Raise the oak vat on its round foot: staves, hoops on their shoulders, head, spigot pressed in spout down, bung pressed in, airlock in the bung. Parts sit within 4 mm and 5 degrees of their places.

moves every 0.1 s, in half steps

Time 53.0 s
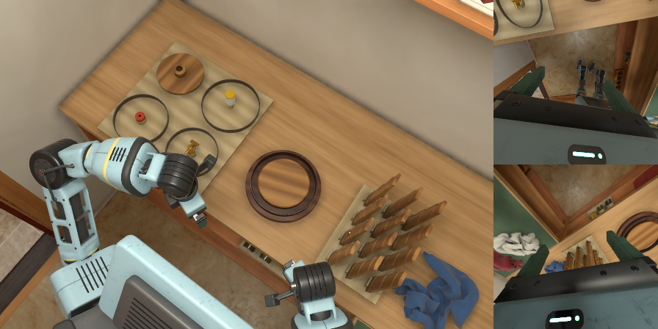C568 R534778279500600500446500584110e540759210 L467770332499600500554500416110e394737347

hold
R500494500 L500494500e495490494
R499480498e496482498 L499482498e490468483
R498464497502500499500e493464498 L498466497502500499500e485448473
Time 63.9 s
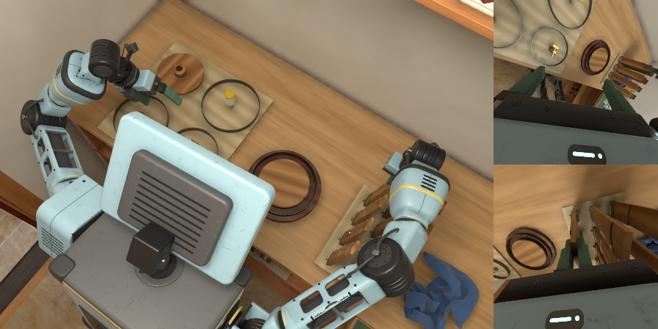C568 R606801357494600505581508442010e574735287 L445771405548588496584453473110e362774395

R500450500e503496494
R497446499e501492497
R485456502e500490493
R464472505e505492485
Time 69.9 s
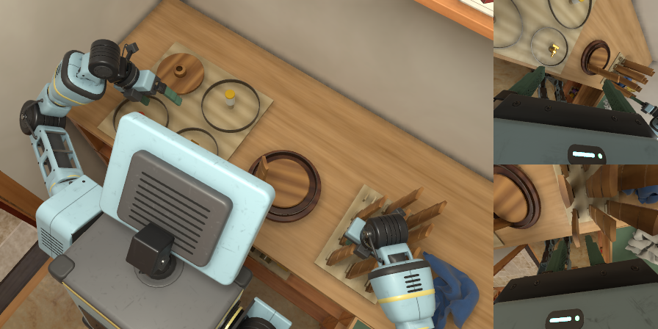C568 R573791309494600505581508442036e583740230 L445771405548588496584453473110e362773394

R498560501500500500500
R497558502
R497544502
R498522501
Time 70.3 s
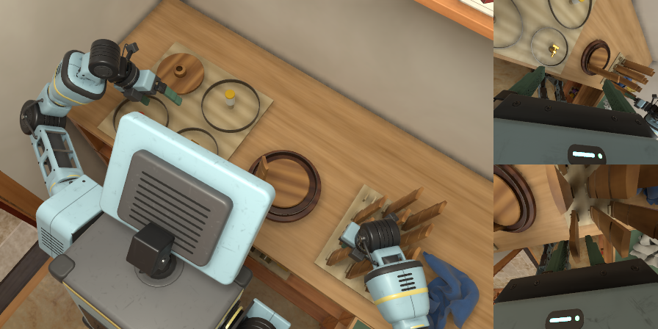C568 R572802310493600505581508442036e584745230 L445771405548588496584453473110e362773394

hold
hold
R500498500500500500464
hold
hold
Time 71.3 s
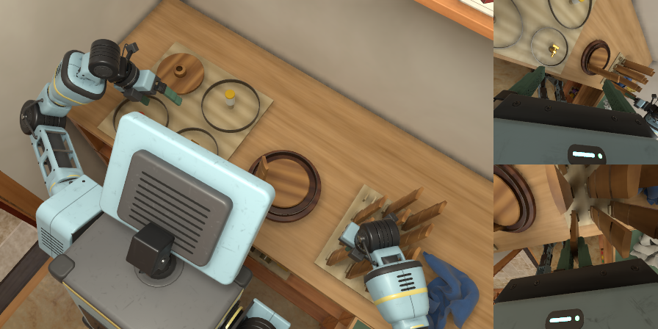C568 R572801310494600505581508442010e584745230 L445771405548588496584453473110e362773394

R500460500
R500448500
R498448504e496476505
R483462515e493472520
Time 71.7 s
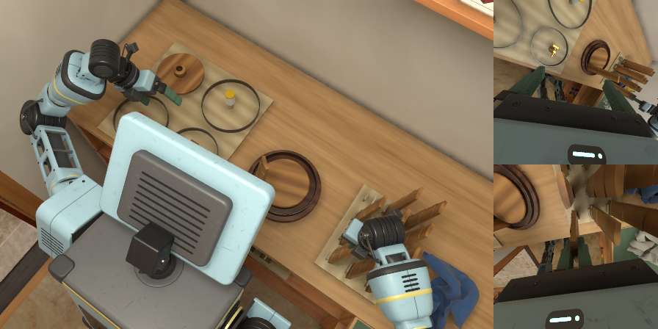C568 R572792310494600505581508442010e583742230 L445771405548588496584453473110e362773394

R466478529500496500500e497468534
R446496550497476499500
R430498567499456498500
R430502570500440500500
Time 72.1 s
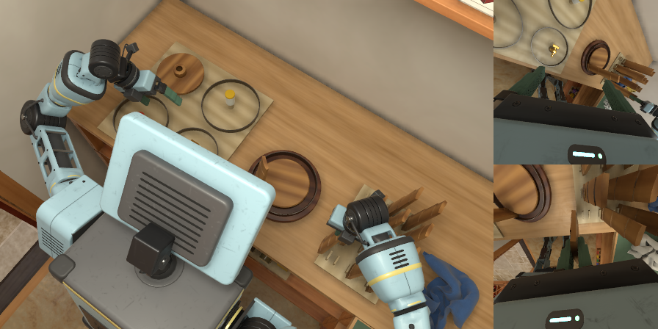C568 R563789318494600503588507452010e583734243 L445771405548588496584453473110e362773394

R437502563502434499500
R442502555502430499500e488478577
R445502553500430500500
R445502553500430500500
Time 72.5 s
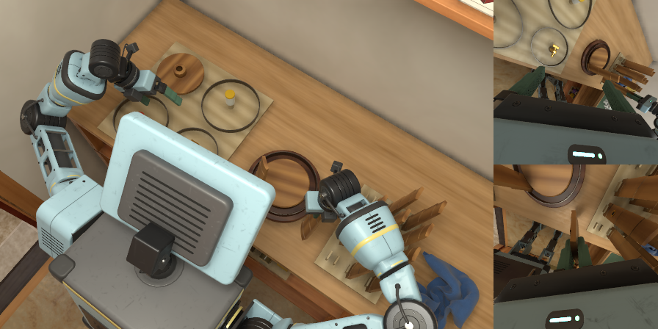C568 R548790332494600499600506507010e581730261 L445771405548588496584453473110e362774394

R444502554502430499500
R441502554502430499500
R438502556500432500500e469496581
R427502562500436500500e460498589
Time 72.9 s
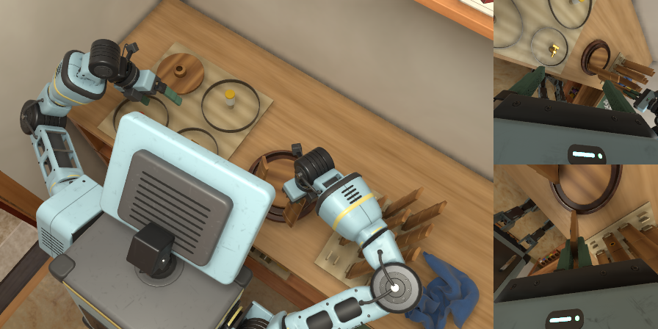C568 R537790343496600497586505550010e575729279 L445771405548588496584453473110e362774395

R421502567500444500500e452500591
R429502561502466499500e453500577
R445504549e458500559
R470502527
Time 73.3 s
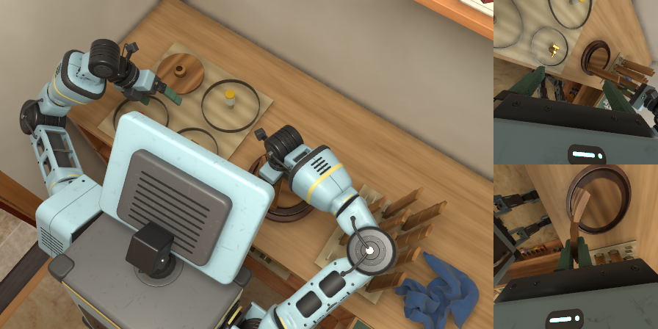C568 R520791357498600496565505576010e565729296 L445771405548588496584453473110e362773394

hold
R500498500
hold
hold
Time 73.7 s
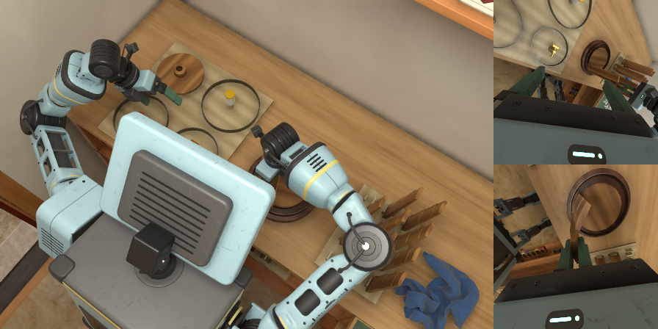C568 R519791358497600496565505576010e565729297 L445771405548588496584453473110e362773394

R497506502498506501500
R495514503499512503500
R497522502501510502500
R498526501500506500500
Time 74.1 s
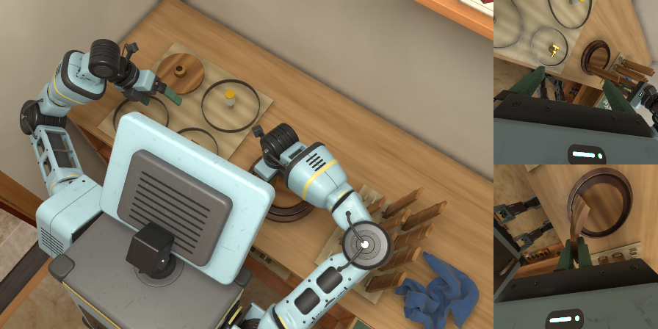C568 R518793359496600496569506572010e565731298 L445771405548588496584453473110e362773394

R498526501500504500500
R498520501
R500510500
R500506500
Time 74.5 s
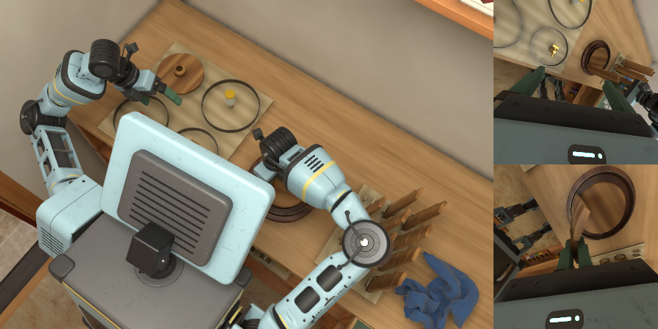C568 R518798359496600496571505571010e565733299 L445771405548588496584453473110e362773394

hold
hold
R500500500500502500526
hold
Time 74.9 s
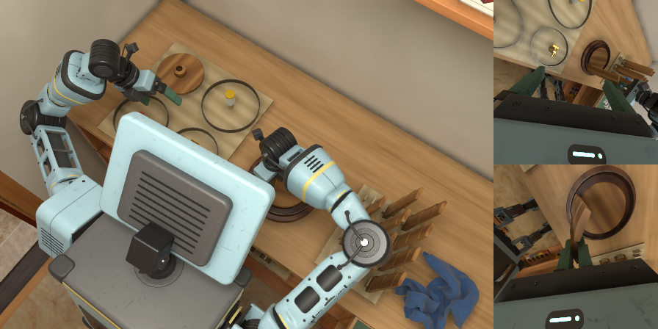C568 R518799359496600496571505570017e565733299 L445771405548588496584453473110e362773394

R500500500500500500500
hold
R500496500
R501476502
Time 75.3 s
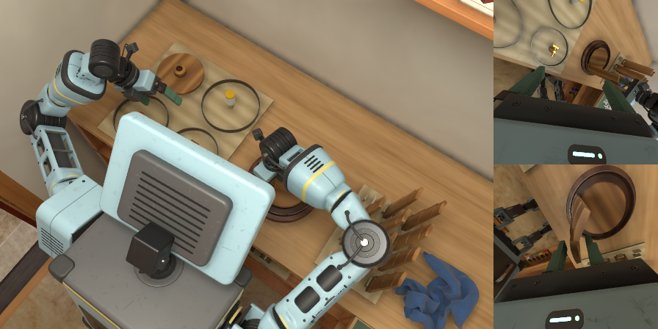C568 R518798359496600496571505570036e565733299 L445771405548588496584453473110e362773394

R504452502
R510438501500502500500
R520440498501506502500
R547460493504516502500e520484463
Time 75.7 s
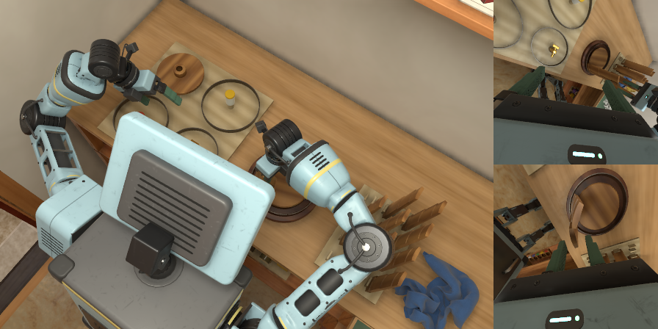C568 R520787359495600497572505569036e565728296 L445771405548588496584453473110e362773394

R576482487505526504500e534494447
R604494483506536506500e546508433
R621496480509546507500e549514422
R627502478510552506500e547520419
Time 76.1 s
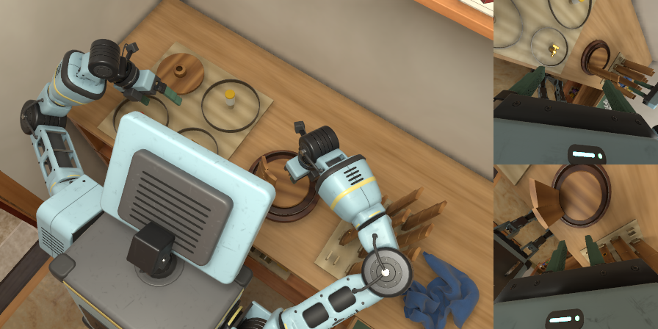C568 R541784356491600504588506548036e574729282 L445771405548588496584453473110e362774395

R627500478512554505500e539516417
R627502478512558505500
R628498480515560502500
R628500480514560501500
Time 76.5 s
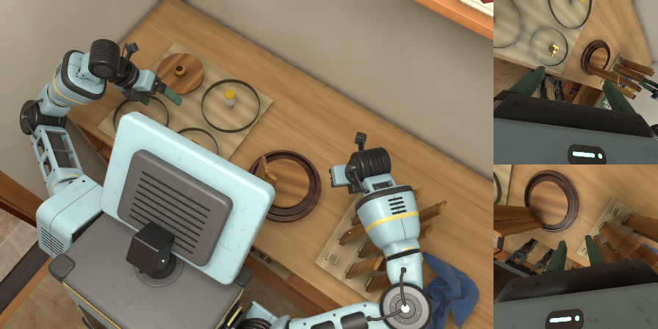C568 R569784351492598517599507508036e582733265 L445771405548588496584453473110e362774394

R630498481513560499500
R631500478512556497500
R631500478514554496500e507510461
R631500478513550495500
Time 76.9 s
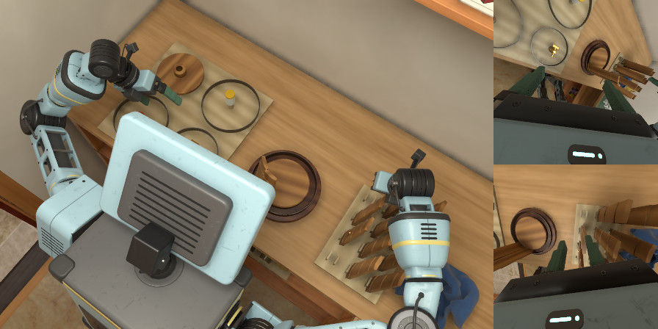C568 R597784347502596529594508466036e584737255 L445771405548588496584453473110e362773394

R625500479510544494500
R594518491507532496500
R562536503505522497500
R532550516502510496500
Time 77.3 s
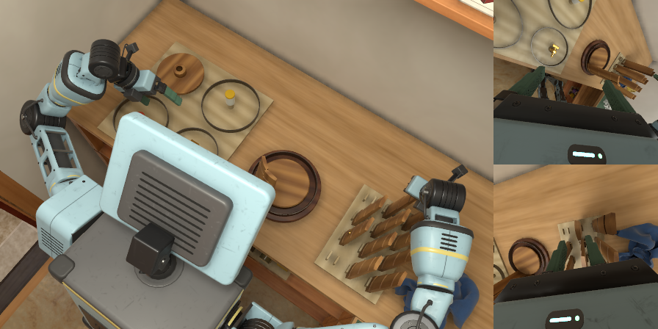C568 R618787344513594532582509444036e585740254 L445771405548588496584453473110e362773394

R517558520
R508560521
R506552518
R504530511
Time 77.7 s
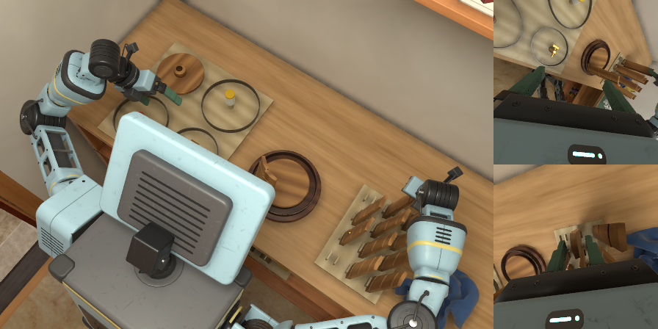C568 R621800348514594532582508443036e586745258 L445771405548588496584453473110e362773394

R502510503
hold
hold
R500500500500500500464
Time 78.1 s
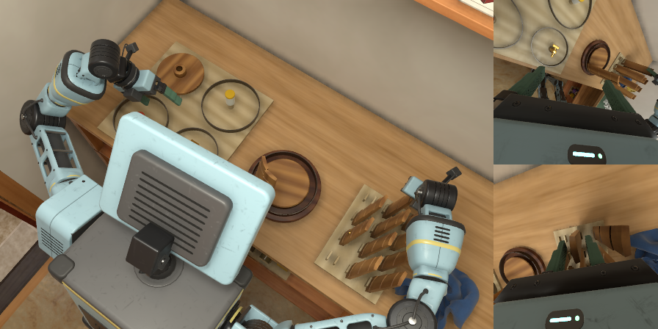C568 R621801349514593533582508443036e586746259 L445771405548588496584453473110e362773394

hold
hold
hold
hold
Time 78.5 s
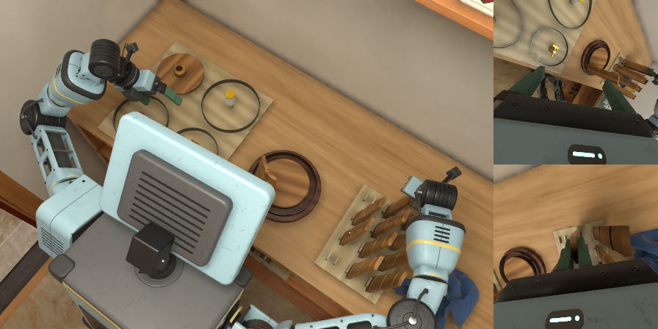C568 R621801349514593533582508443010e586746259 L445771405548588496584453473110e362773394

hold
R500488500e497488499
R500466500
R498446501
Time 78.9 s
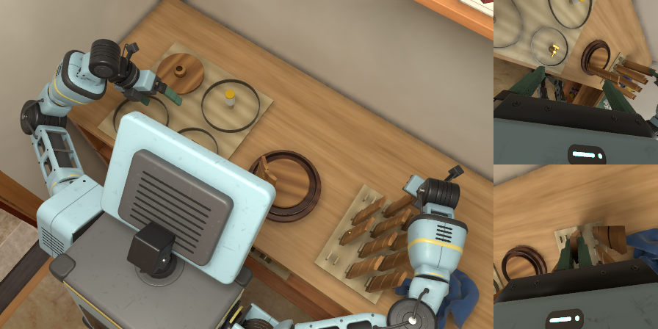C568 R621796349514593533582508443010e586744259 L445771405548588496584453473110e362774395

R497440502
R487454513
R470476532
R445490556
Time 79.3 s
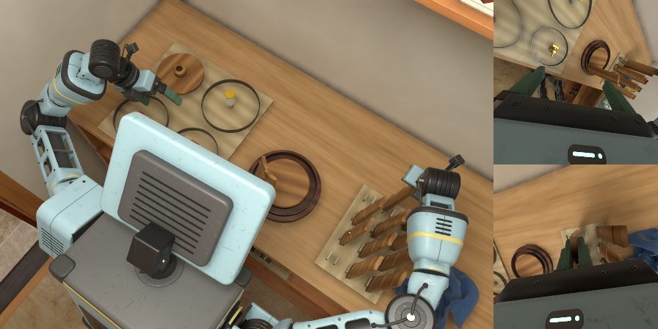C568 R617788353514593533582508443010e584740261 L445771405548588496584453473110e362774395

R422498576500496500500
R409502586500492500500e478482569
R405504591500492500500
R407502590500492500500
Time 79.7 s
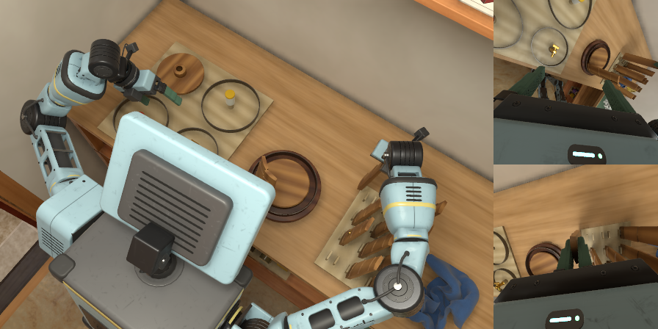C568 R597789372513594533584507447010e580737275 L445771405548588496584453473110e362774395

R407502590500490500500
R406502588499490498500
R405502587499490498500
R402502570500490500500
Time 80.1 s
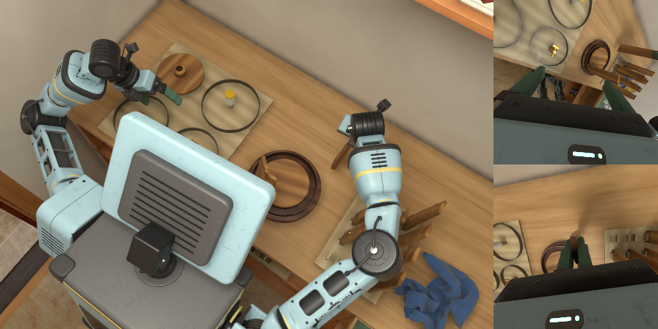C568 R576789391511594533588506453010e571737294 L445771405548588496584453473110e362774395

R398502540500490500500e465486539
R390500507502490499500
R381498480502490499500
R376498464500490500500
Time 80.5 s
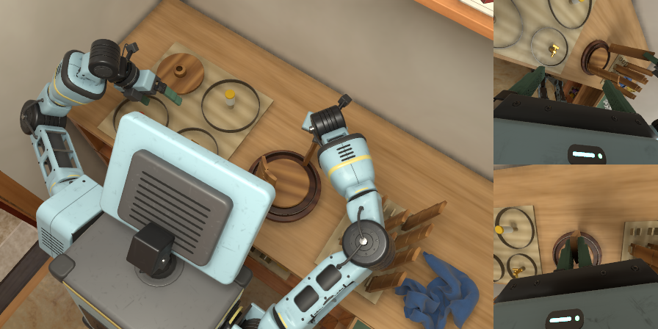C568 R552790391509594534591506460010e565732298 L445771405548588496584453473110e362774395

R375498462498490501500
R375500465498490501500
R374502468498492501500e467468515
R384502473
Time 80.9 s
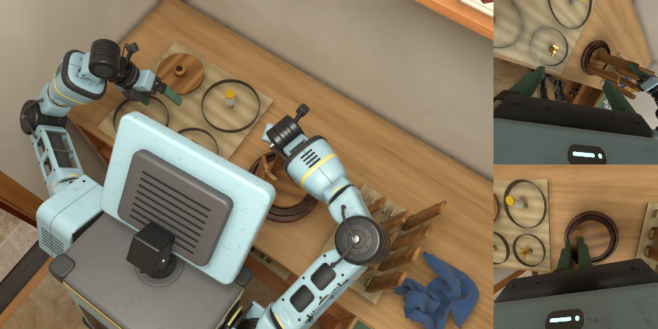C568 R525790384507594534594506466010e561726299 L445771405548588496584453473110e362774394

R404502480500498500500
R437502488
R474500495
R495500499
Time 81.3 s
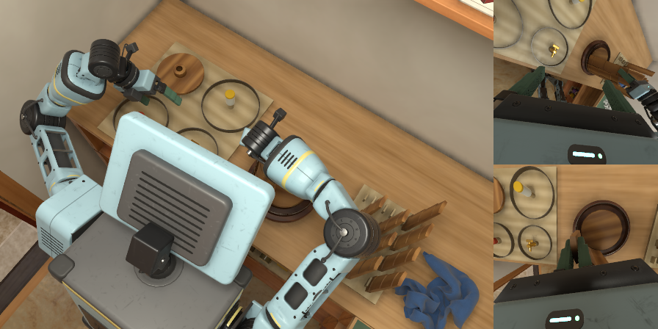C568 R513790381507594534594506466010e555722302 L445771405548588496584453473110e362773394

hold
hold
R498506497500494500500
R499514494500488500500
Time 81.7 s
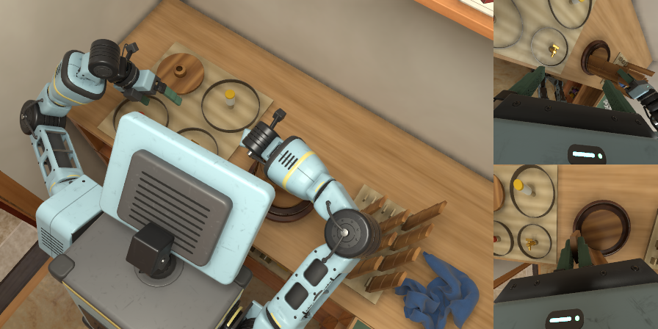C568 R513791381506594534595506469010e556723302 L445771405548588496584453473110e362773394

R499524494500490500500
R500528496500494500500
R498526497500496500500
R499518498
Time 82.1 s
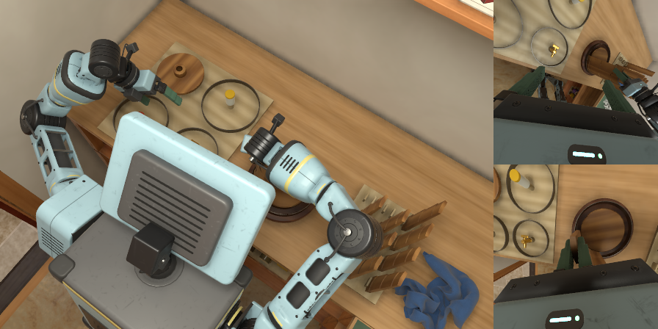C568 R513797380504594535596506473010e557726302 L445771405548588496584453473110e362774394

R499512498500498500500
hold
R500504500
hold
R500500500
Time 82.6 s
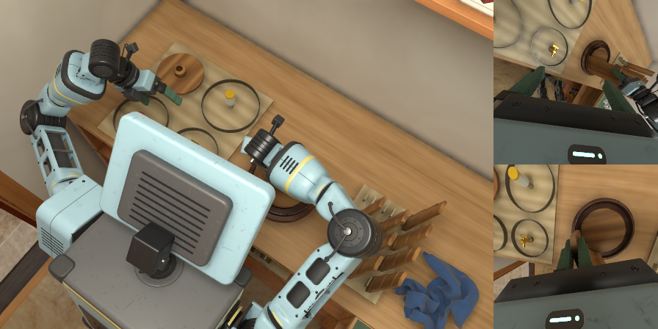C568 R513798380504594535596506474010e558726303 L445771405548588496584453473110e362773394

hold
R500500500500500500526
hold
hold
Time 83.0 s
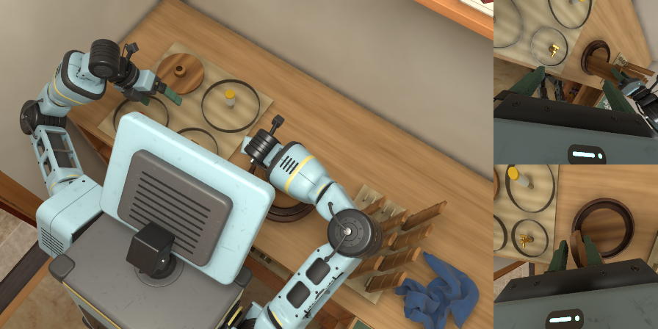C568 R513798380504594535596506474036e558726303 L445771405548588496584453473110e362773394

hold
R501496497
R499478491
R498458485
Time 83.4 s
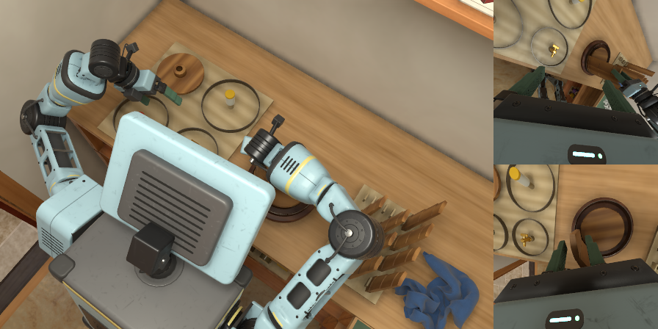C568 R513795379504594535596506474036e558726302 L445771405548588496584453473110e362774394

R499444479
R506442475498502501500e503468470
R526456473496504500500
R550474470494506501500
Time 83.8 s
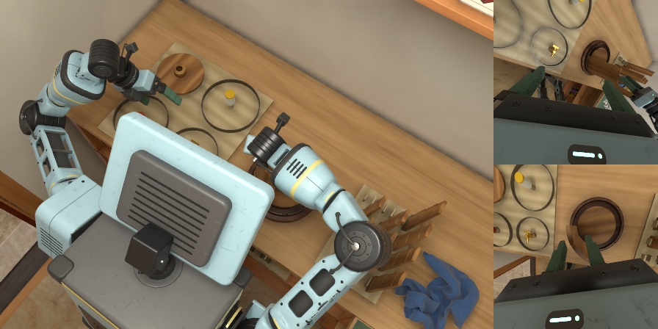C568 R516785373504594533596506472036e559720295 L445771405548588496584453473110e362773394

R581490464490508503500
R603496458489510504500
R614502453489512504500
R614502453487514505500
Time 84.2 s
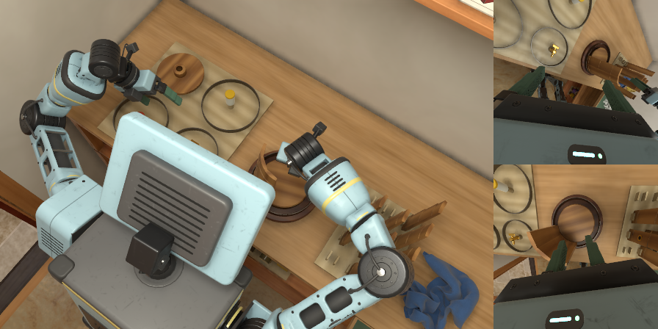C568 R539784364503597525593507464036e570723283 L445771405548588496584453473110e362773394

R612502454485514506500e539520440
R611502453485514506500e531518447
R612500454487514505500e528520449
R612498454487514505500e523520456
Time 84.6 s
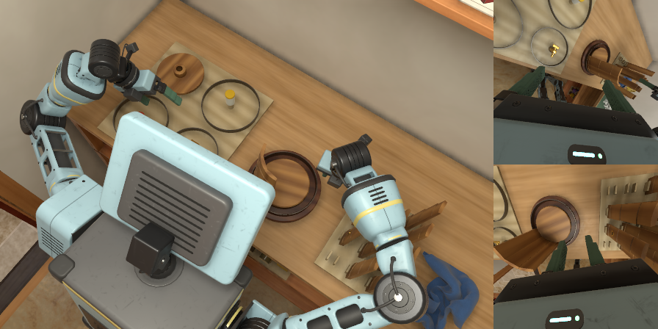C568 R563784354500599515588507454036e577728271 L445771405548588496584453473110e362773394

R612502454486514508500e518518464
R612504454488514507500
R609500456490512506500
R601502459491510505500
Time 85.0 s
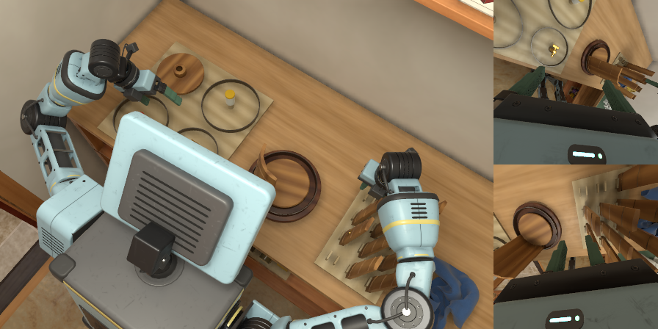C568 R584784346496600508584508446036e581732264 L445771405548588496584453473110e362774395

R573520471493508504500
R542538484
R518552494497502499500
R503556501
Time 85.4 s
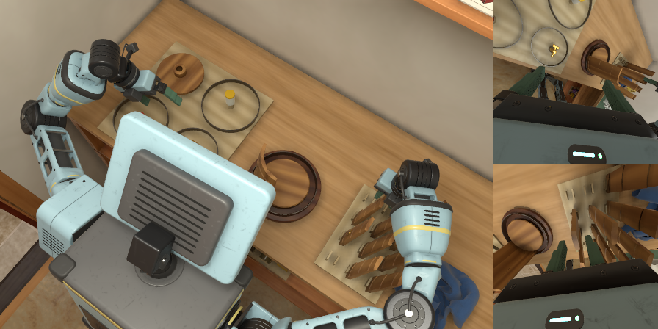C568 R595791341494600505581508442036e583737263 L445771405548588496584453473110e362774395

R495556503e504514502
R495550503
R497532502
hold
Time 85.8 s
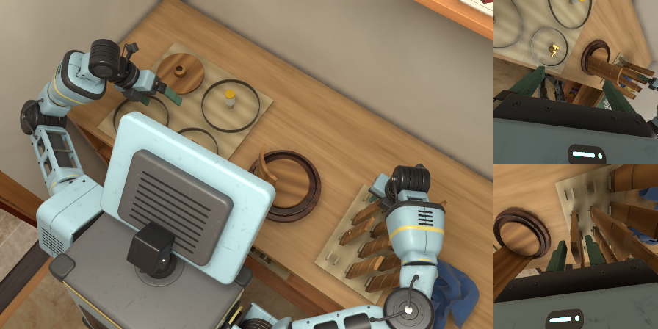C568 R595801342494600505581508442036e584740264 L445771405548588496584453473110e362774395

hold
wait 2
R500500500500500500464
hold
hold
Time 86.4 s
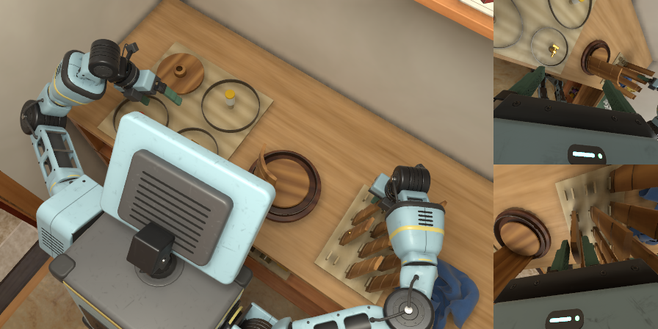C568 R594801342494600505581508442018e584740264 L445771405548588496584453473110e362774395

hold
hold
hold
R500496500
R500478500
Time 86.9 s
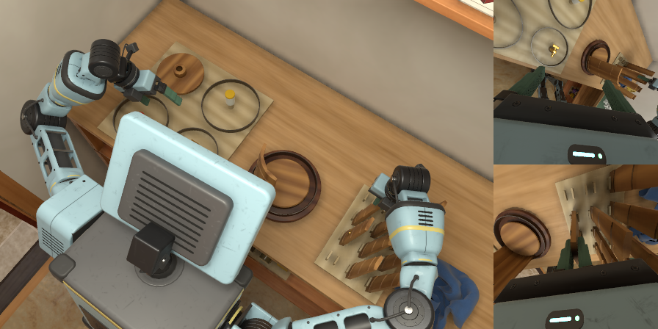C568 R594801342494600505581508442010e584740264 L445771405548588496584453473110e362774395

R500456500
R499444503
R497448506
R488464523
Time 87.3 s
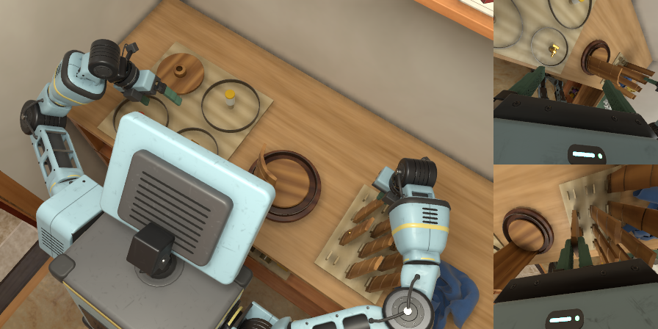C568 R594790343494600505581508442011e583736264 L445771405548588496584453473110e362774395

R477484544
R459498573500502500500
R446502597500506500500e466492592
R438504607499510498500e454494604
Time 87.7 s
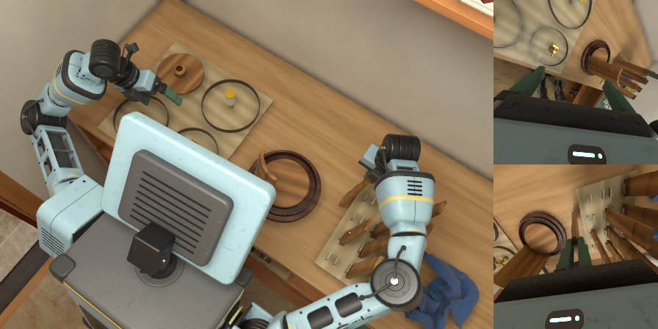C568 R585789360494600505580508440010e578735278 L445771405548588496584453473110e362774395

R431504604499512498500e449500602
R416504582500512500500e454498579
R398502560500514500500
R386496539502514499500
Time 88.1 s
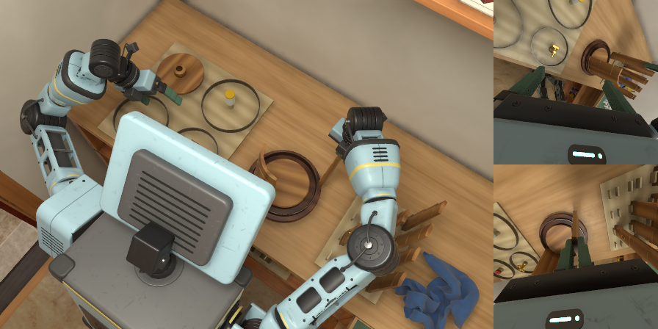C568 R565790376496600504573506432010e568734295 L445771405548588496584453473110e362773394

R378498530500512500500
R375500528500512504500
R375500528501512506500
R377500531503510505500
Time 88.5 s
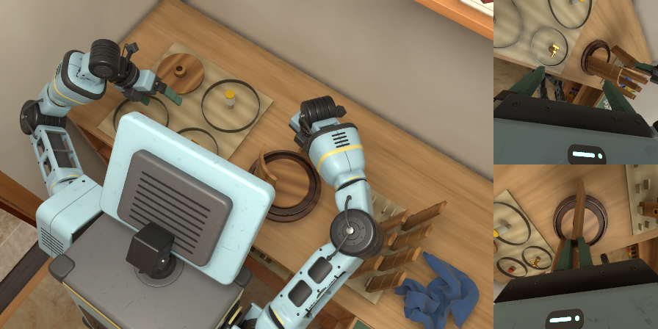C568 R539790382496600505567506426010e560730303 L445771405548588496584453473110e362773394

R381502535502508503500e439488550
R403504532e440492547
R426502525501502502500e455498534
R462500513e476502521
